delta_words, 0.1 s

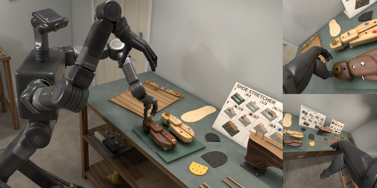R 8 444 1048, 0 100 0, 100 0 5, 96, tips 15 -12 123, 21 106 124, 4 106 125, -13 107 122, -28 104 102. L 99 917 1467, 0 100 0, -65 0 -76, 40, tips 11 -17 125, 24 -72 126, 6 -72 125, -10 -41 66, -22 -39 59. Base. Camera 1022, 3 47 88, 100 -6 0

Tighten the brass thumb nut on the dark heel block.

R right 0 tipaway 0 L right 10 away 2 ccw 8 close 10t505490499i500501500m500500500r500500500l500500500 B500500500
